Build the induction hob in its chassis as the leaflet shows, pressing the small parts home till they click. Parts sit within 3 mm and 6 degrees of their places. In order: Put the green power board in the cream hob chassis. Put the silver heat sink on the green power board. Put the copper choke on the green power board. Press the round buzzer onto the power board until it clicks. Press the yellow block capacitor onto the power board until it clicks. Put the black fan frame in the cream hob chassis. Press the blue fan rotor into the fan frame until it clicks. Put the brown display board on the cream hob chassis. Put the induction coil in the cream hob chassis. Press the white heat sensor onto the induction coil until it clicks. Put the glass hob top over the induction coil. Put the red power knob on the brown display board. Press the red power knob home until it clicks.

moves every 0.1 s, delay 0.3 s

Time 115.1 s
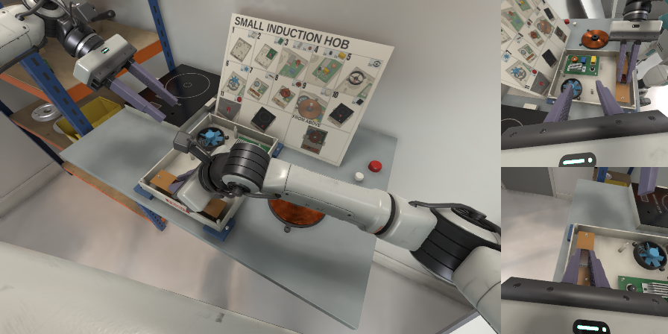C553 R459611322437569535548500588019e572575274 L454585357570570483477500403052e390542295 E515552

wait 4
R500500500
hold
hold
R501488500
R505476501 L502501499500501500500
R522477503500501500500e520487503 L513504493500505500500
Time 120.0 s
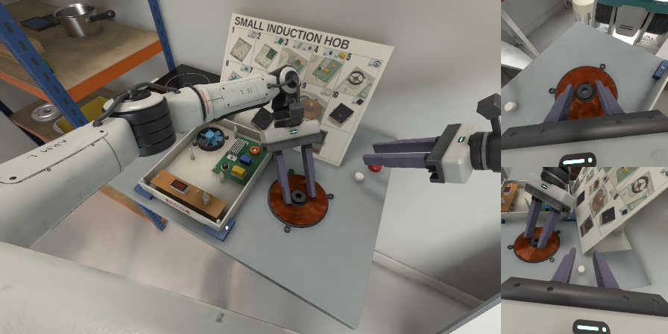C553 R573598335444564553569500572040e633556228 L533618316519574436404500471052e463556312 E515552

L500494501500498500490
L499482502500496500490
L497474503500492500500
L495474505500486500500
L494480507499482500500
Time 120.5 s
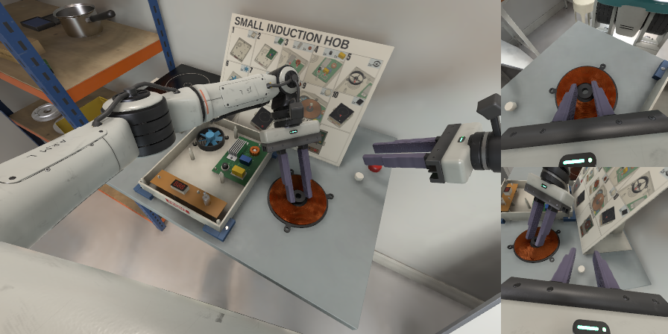C553 R573598335444564553569500572040e633556228 L533617316520574436405500470033e462555312 E515552

L493485508499482500500
L493489507499482500500
L493491507500482500500
L493493508500481499500e467497498
L493494509499481499500e468496496
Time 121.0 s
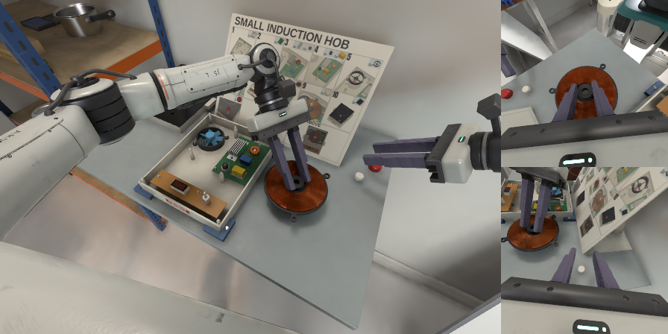C553 R573598335444564553569500573040e633556228 L531605319536575444416500446033e444553315 E515552

L492495509499482500500
L492496508500482500500
L492496508500482500500
L492497509500482500500
L492497509500482500500
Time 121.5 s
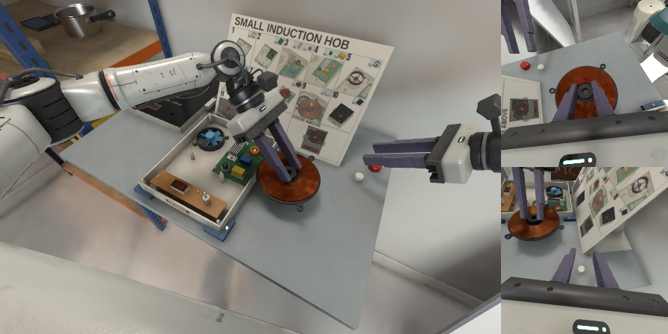C553 R573598335444564553569500573040e633556228 L526602324554574460441500419033e425551313 E515552

L491497509499482500500
L491496509499482500500
L491496510500481500500
L491497509500481500500
L490497509500482500500
